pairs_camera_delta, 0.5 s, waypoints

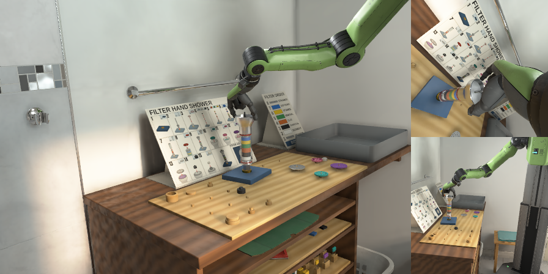R 134 -73 1254, 34 82 46, -68 -12 72, 52, tips 15 1 125, 15 93 125, 7 43 74, -10 41 66. Base. Camera 427, -6 -98 -21

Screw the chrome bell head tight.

position x=+2 y=+2 z=-1 rotation rx=+11.8 ry=-48.7 rz=-16.3 grip=+1 thumb thumb_x=-1 thumb_y=+0 thumb_z=+0 index index_x=+0 index_y=+0 index_z=+0 middle middle_x=+0 middle_y=+0 middle_z=+0 ring ring_x=+0 ring_y=+0 ring_z=+1 | base forward=+0 left=+0 turn_left=+0.0
